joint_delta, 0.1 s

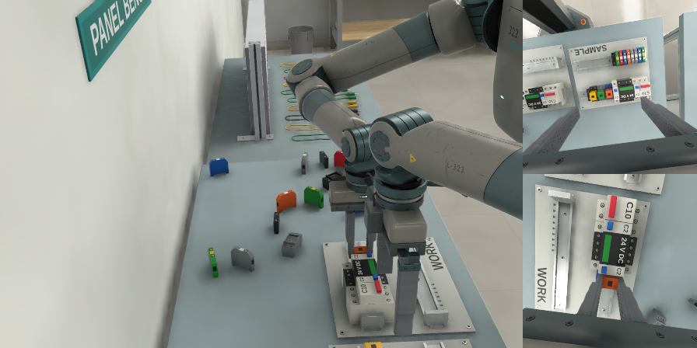R joints 65 27 -94 124 -117 91 18, 417 -66 77, 0 -1 -100, 98 -18 0, 28. L joints 96 56 -100 127 89 -84 60, 484 276 247, 0 0 -100, 17 98 0, 128. Torso joints 855. Base. Camera 766 928 834, -13 -87 -47, -98 18 -6

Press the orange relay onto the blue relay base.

R487499491487482489492472 L500500500499500500499500 B500500500
